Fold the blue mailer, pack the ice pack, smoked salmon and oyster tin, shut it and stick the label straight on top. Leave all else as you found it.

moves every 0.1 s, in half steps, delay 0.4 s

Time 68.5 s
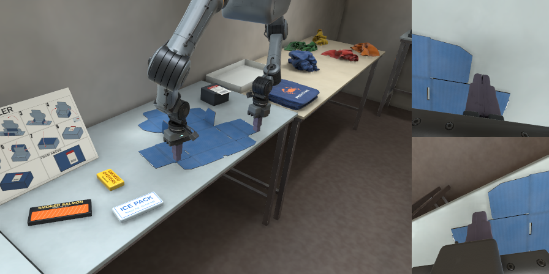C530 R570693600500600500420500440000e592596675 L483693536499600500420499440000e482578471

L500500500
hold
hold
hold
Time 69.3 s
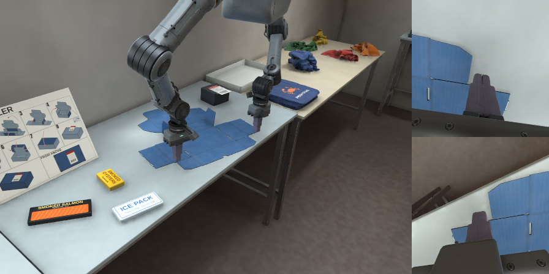C530 R570693600500600500420500440000e592596675 L483693535499600500420499440000e468573476

R523472508 L480474480498568498500
R527472515 L474476481500568500500e483466490
R528476523 L469480485500568500500
R525480531 L467484491500566500500
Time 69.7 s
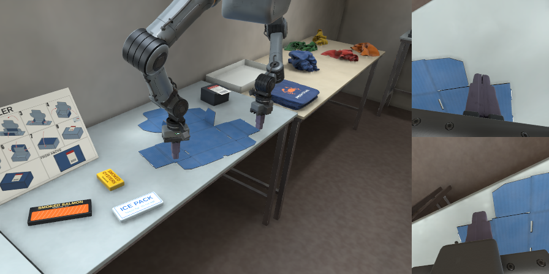C530 R573689600500600499420500440000e592595677 L481687531499600500402499478000e466568474

R522484538 L464490495500566500500
R518488544 L462492496500568498500
R512492545 L462494502500568498500
R508494547 L459494504500568500500
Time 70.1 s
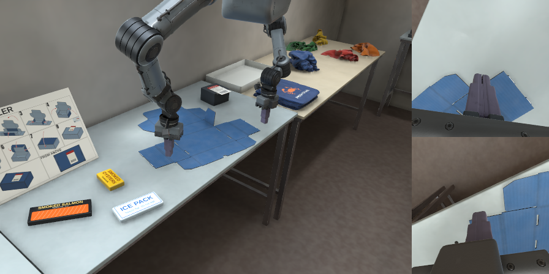C530 R579683604500600499420500440000e591593682 L475682528500600500405500530000e463561472

R505496549 L461496508500568500500e478490518
R501498548 L463498511500568500500
R495498548 L461498512500566500500
R493498548 L463498513500566500500
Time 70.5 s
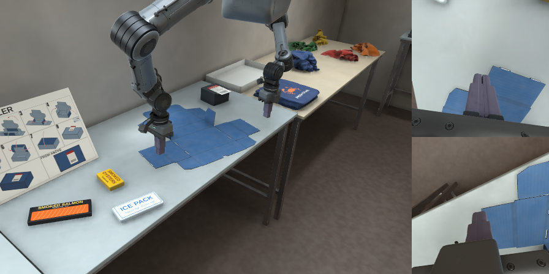C530 R582680614500600500420500440000e594586690 L467681527500600500432500573000e460558472

R488498545502500500500 L464498517500568500500
R482500540 L466500521500568500500
R477500532 L468500523500568500500
R473500528 L471500527500568500500e475496534
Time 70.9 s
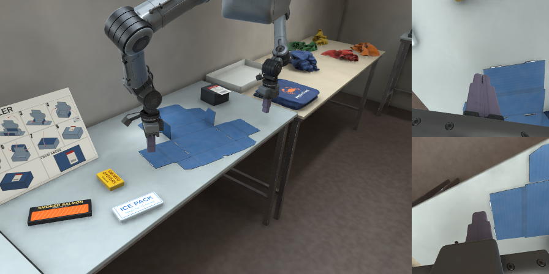C530 R582680625500600500420500440000e596578697 L458680529500600500478500598000e456556476

R472500517 L479500532500568500500e472496540
R473500509 L486500537500566500500
R477500506 L494500538500566500500
R484500504 L501500534500564500500
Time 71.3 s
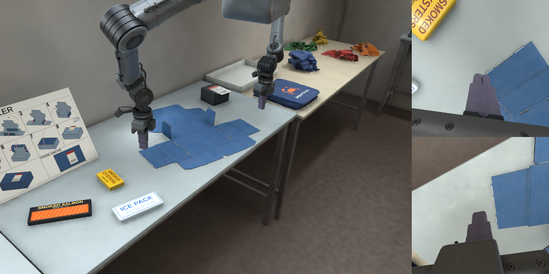C530 R577680633500600501420500440000e596572702 L451680534500600500530500595000e452556481

R490500503 L502500522500538500500
R496500500 L501500506500512500500
hold
hold
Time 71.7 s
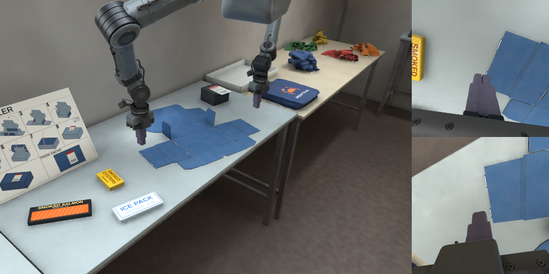C530 R572680635500600500420500440000e595571704 L448680542500600500573500568000e446555489

R500528500 L500528502
R500558502 L502558502
R502574502 L504574498
R502576502 L502576500
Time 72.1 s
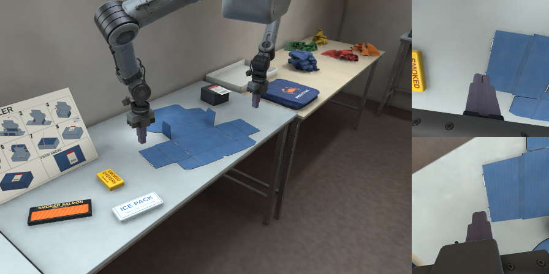C530 R571680635500600500420500440000e594571704 L448680544500600500581500559000e445556492

R500566502 L502566500
R500552502 L502552500
R500534500 L500536500
R500520498 L502522500
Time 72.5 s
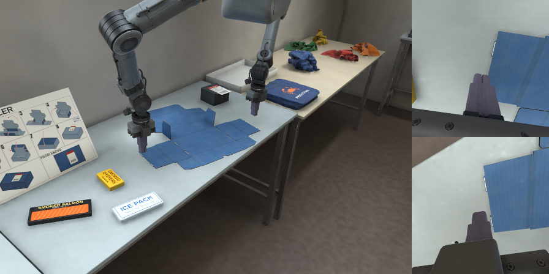C530 R571693636500600501420500440000e593576700 L449693544500600500580500559000e446562497

R491510493 L509510507
R483502490 L517502512
R481500488 L519502512
R491494493 L511496507
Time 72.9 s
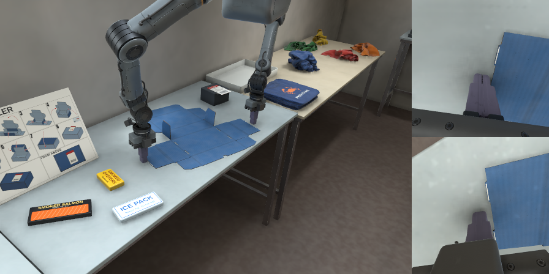C530 R571703636500600500420500440000e591582696 L449703544500600500580500560000e448570503

R491474493 L509474507
R487452491 L511452509e485470485
R479444486 L519444514e485466485
R479450486 L519450514
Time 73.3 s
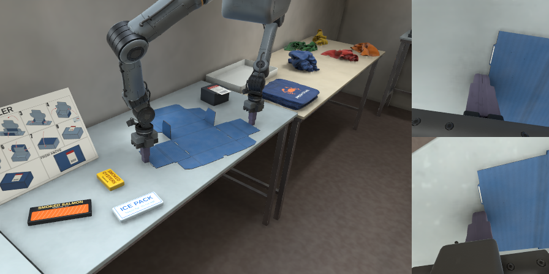C530 R569703635501600501420501440000e590584694 L451703545499600500580501560000e449571503

R500478502 L500480500
R522514518 L477516484
R522546518 L477548484
R509562507 L491562491
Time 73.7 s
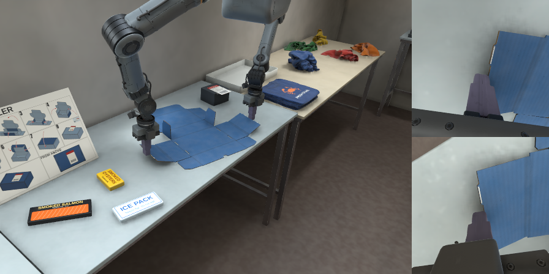C530 R568694633501600501420502440000e591581697 L452694547499600499580501560000e447566500

R495542493 L508542505
R483510486 L517508514
R483478490 L515476513
R487456493 L513454509
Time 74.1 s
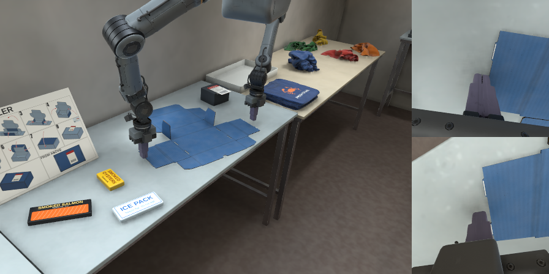C530 R570699636500600501420500440000e592580698 L449699544500600500580500560000e447566501

R485448489 L515448509
R477450484 L521452516
R470456477 L528458523
R464464472e486508499 L536462528
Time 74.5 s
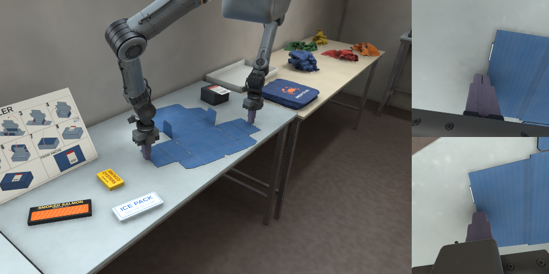C530 R568699634500600500420500440000e590583695 L452699547500600500580500560000e448569503

R455472468 L545472530
R449482463 L549482535
R451496461 L553496539
R451510463 L553510537e502526540
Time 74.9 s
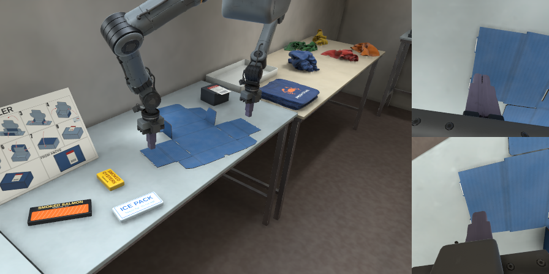C530 R562689629500600500420500440000e590580697 L458689551500600500580500560000e446564499

R449528463 L551528537
R451542463 L547542537
R462546472 L540546526
R475536484 L525536516
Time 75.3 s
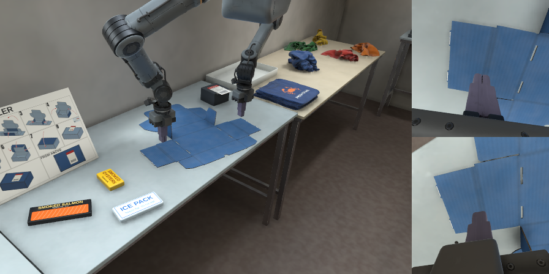C530 R551686621500600500420500440000e587586693 L469686559500600500580500560000e446567503

R489486493 L509486507
R504436496 L500436496
R531424489 L499424470
R555436473 L508436438
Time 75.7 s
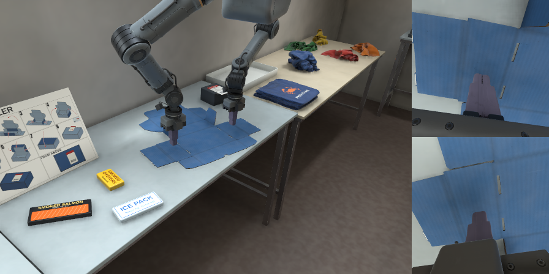C530 R542695614500600501420501440000e582595683 L478695566500600500580500560000e449575513

R579464455e486488523 L517462411
R591492448e461500510 L518490397
R591518452e446514493 L520520397
R580540461 L519540411
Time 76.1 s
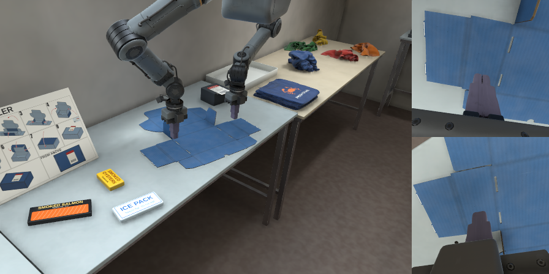C530 R546683612500600500420500440000e585593684 L479683562500600500580500560000e447571509

R550556479 L511556447
R523562492 L504562478e522532496
R508540501 L500540498e518526498
R502512498 L500512498
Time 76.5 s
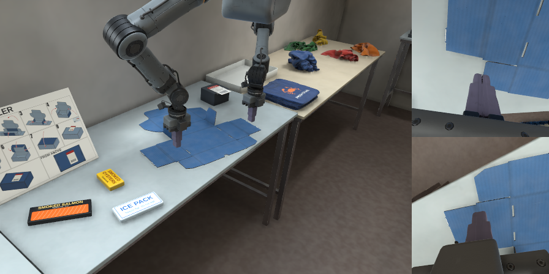C530 R565683602500600500420500440000e577594686 L483683540500600500580500560000e450564491

hold
hold
R522472504 L490474483
R543448512 L475450465
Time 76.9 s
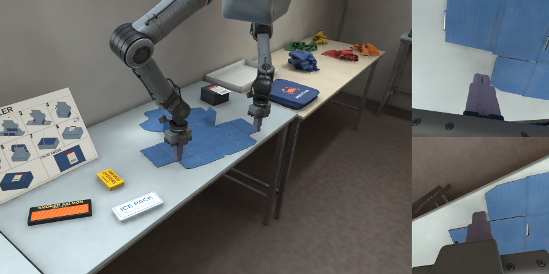C530 R570693600500600501420500440000e575597680 L484693535500600500580500560000e455568488

R553446539 L445446463
R555454574e482460559 L416454476
R540470602e533440573 L397470502
R521484613e581418580 L395484526
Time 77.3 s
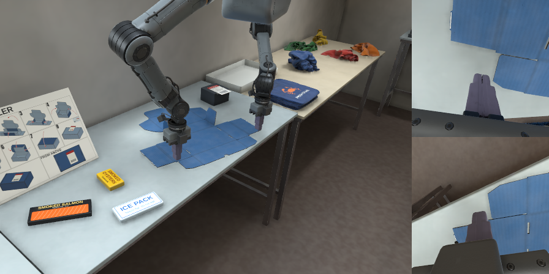C530 R573689601500600500420500440000e575597681 L482689533500600500580500560000e455566485

R495492614e587408573 L407494549
R468496603e555414559 L421498565
R451500570 L456498566
R448500537 L487498557
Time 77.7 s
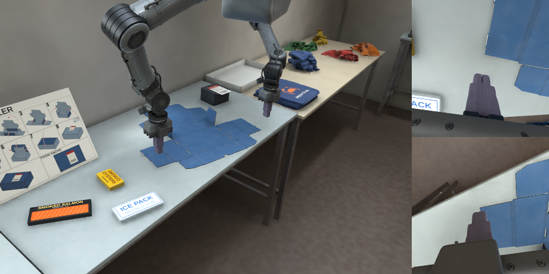C530 R582680618500600500420500440000e574588694 L463681529500600500580500560000e453555478

R469500511 L501502530
R492500503 L501502510
hold
hold
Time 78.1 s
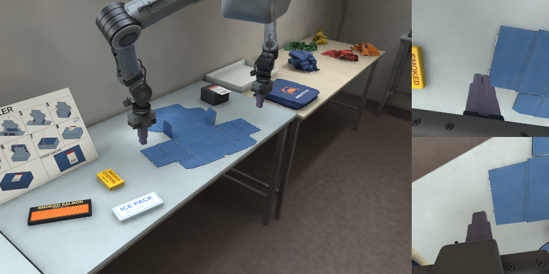C530 R575680637500600501420500440000e586571707 L450680543500600500580500560000e447556488

R498530500 L500528500
R500558500 L502558500
R500572500 L502574498
R500576502 L502576498
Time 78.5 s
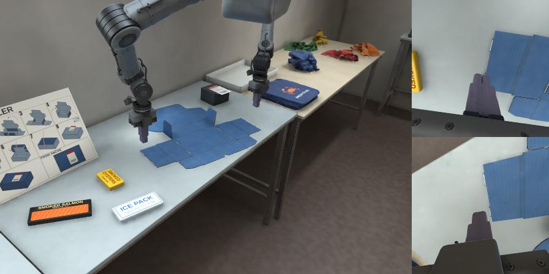C530 R572680638500600500420500440000e585569708 L450680546500600500580500560000e446557492

R500568500 L502566498
R500552500 L502552498
R500534500 L500536500
R500520500 L500520500
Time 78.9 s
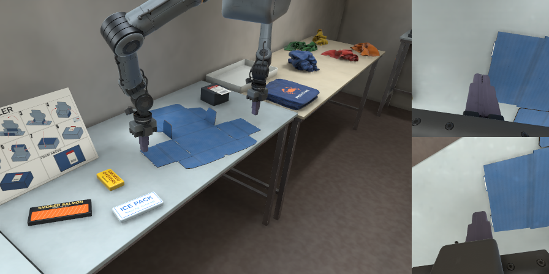C530 R572693638500600501420500440000e583575704 L450693546500600500580500560000e447564496

R491510493 L509508507500498500500
R483502488 L517504512
R481500486 L517502512
R491494493 L511496507
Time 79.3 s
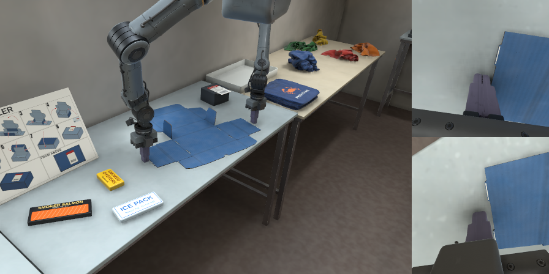C530 R572703638500600500420500440000e581582699 L450703546500600500580500560000e450571502

R494474495 L509474507e488482495
R489452491 L511452511
R479444486 L517444516
R479450486e496482518 L521450514
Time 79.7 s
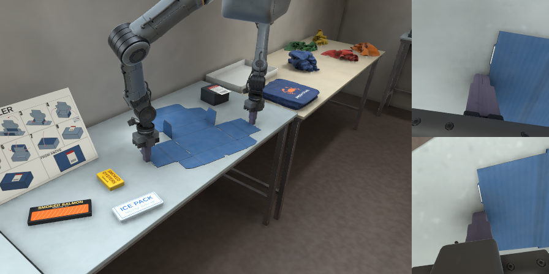C530 R570703636501600501420501440000e580583698 L452703547500600499580501560000e450572503

R500480502 L500480500
R522514518498500502500 L477514484
R525546516 L478546482
R509562507 L491562493
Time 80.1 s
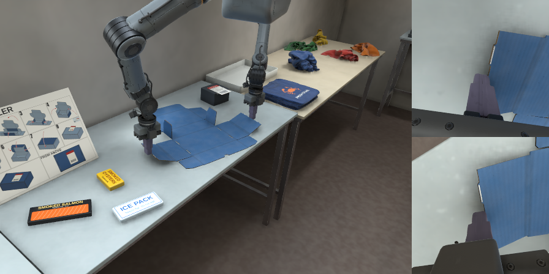C530 R569694635501600501420502440000e581580701 L454694548499600499580501560000e448567500

R492542495 L508542505
R483510488 L517510514
R483478486 L515478513
R487454491 L513456509
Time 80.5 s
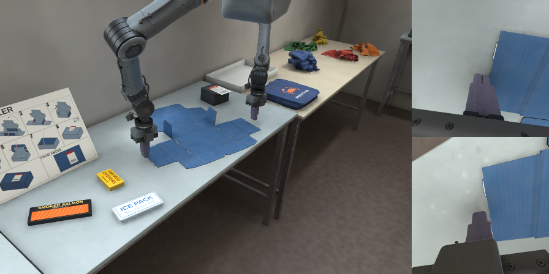C530 R572699637500600500420500440000e581579702 L451699546500600499580500560000e448568500

R487448491 L513448509
R479452484 L521450516
R468456479 L530456521
R462462472 L538462528
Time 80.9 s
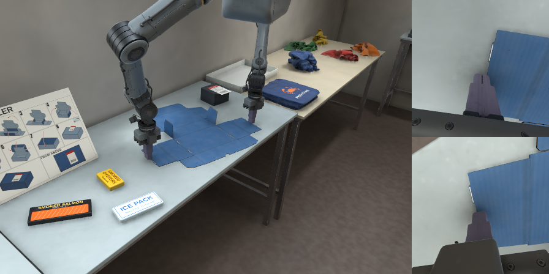C530 R569699635500600500420500440000e579582699 L454699548500600500580500560000e449571502

R457472468 L543472532
R451482463 L549482537
R449496463 L553496537
R449512463 L551512537e504526541
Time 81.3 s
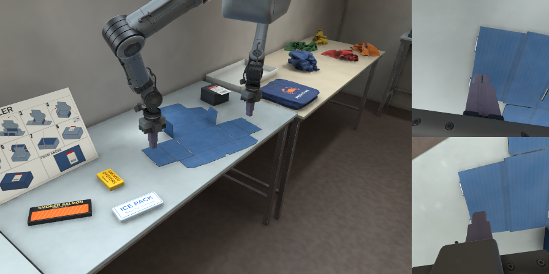C530 R563689631500600500420500440000e580579702 L459689552500600500580500560000e447566499

R449528461 L551528537
R453542463 L549542535
R464546472 L540546528
R476536482 L524536518
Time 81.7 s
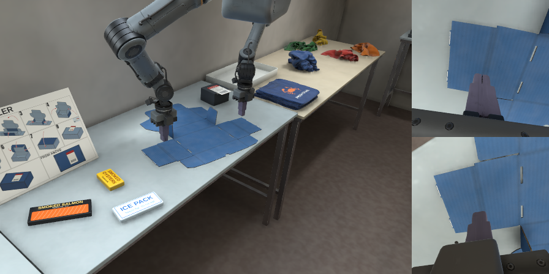C530 R553686623500600500420500440000e577584698 L470686560500600500580500560000e447569503

R489486493 L509486509
R502436498 L500436496
R529424489 L499424468
R557436473 L508436436
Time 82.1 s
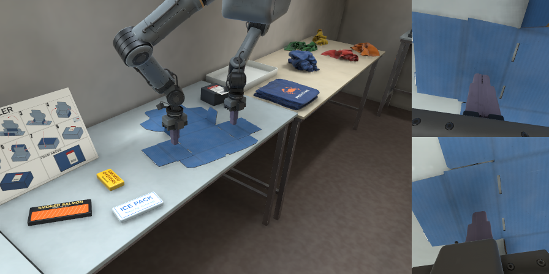C530 R544695616500600500420500440000e572593688 L479695567500600499580500560000e451577513

R581464455 L517462409
R591492450 L520492397
R589518452 L520520397
R580538459 L517538411
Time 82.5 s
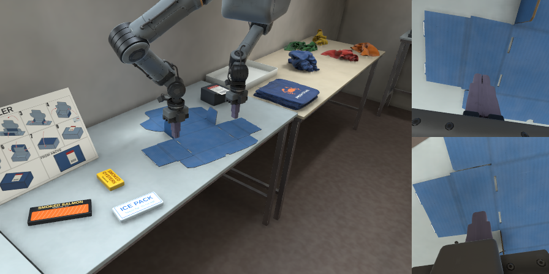C530 R547683614500600500420500440000e575592689 L480683563500600500580500560000e449573508

R552556477 L511556445e516506481
R523562492 L504562478e509522513
R506540503 L500540500
L500512500
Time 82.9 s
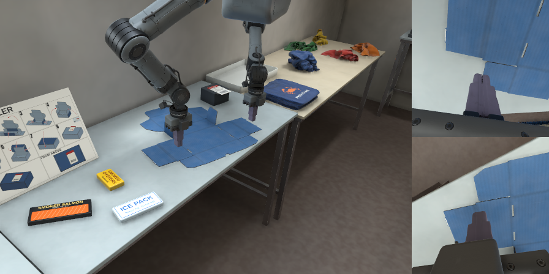C530 R566683604500600500420500440000e567593688 L484683542500600499580500560000e452566490

R500500498
hold
R500504500 L500506502
R504530504e491508489 L504532504
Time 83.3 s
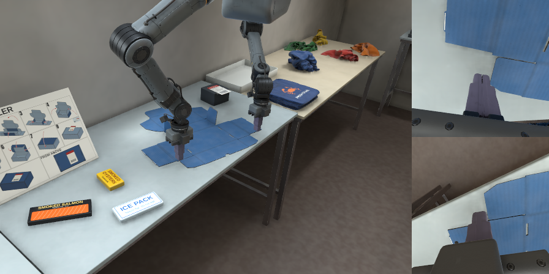C530 R571693602500600500420500440000e563597682 L485693537500600500580500560000e454569489

R507554507 L507554509
R507550507 L507548509
R504532500 L506532505
R491516493 L509516507
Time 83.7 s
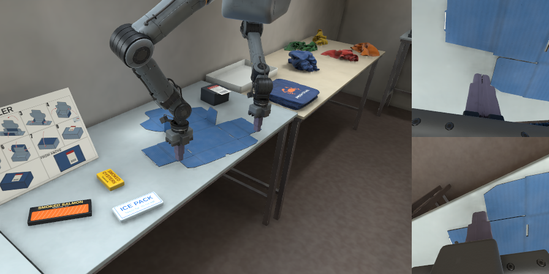C530 R571694602500600500420500440000e563597682 L485695537500600500580500560000e454569490

R483504488 L515504511
R483502488 L517502512
R487498493 L511496509
R490482495 L508480505
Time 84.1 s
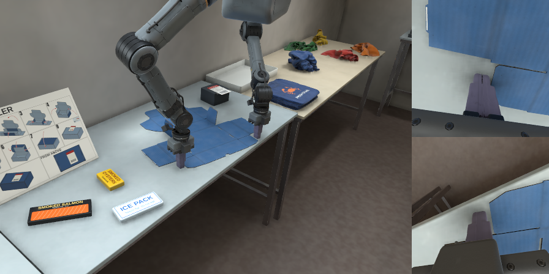C530 R572703602500600500420501440000e562599678 L487704538500600500580500560000e457576495

R489462493 L509464507
R485456489 L513456509502502498500
R481458488 L517456512
R477460486 L521460514
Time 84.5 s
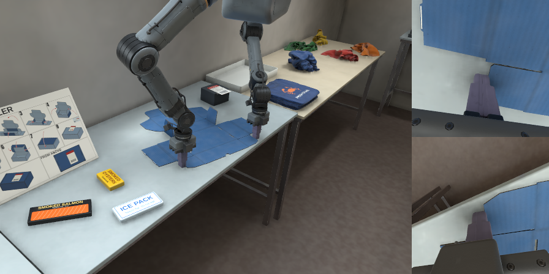C530 R570703601501600501420501440000e562599677 L488703539499600499580501560000e457577496

R481466488 L519468514
R505494507 L494494495
R532526525 L468526475
R530552521 L470552477
